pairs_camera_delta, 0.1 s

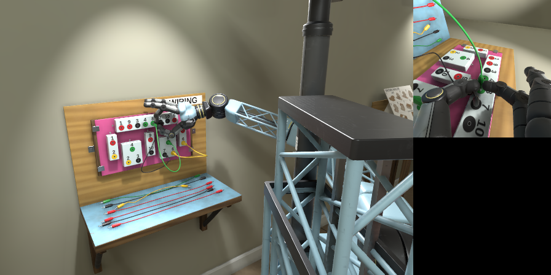R -212 -57 1168, -96 27 -4, -23 -88 -42, 4, tips 0 -17 159, 30 98 175, 0 10 161, -30 95 176. Base. Camera 1342, -1 -96 -29

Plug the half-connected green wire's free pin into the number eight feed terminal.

position x=-3 y=-1 z=+3 rotation rx=+0.1 ry=+0.1 rz=+0.0 grip=-4 thumb thumb_x=+0 thumb_y=+18 thumb_z=-12 index index_x=+0 index_y=-2 index_z=+1 middle middle_x=+0 middle_y=-26 middle_z=-19 ring ring_x=+0 ring_y=-1 ring_z=+0 | base forward=+0 left=+0 turn_left=+0.0
